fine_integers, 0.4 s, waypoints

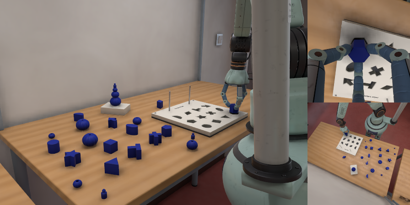R 243 -338 56, 0 0 -100, 27 96 0, 29, tips 0 -23 146, 21 12 146, -19 10 147. Base. Camera -219 616 365, 67 -69 -29, -72 -70 0
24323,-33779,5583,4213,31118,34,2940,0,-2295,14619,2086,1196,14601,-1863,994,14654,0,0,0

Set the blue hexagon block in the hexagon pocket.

24307,-33781,4224,4210,31119,35,1425,0,-1641,14338,1393,797,14308,-1120,523,14339,6,-2,0
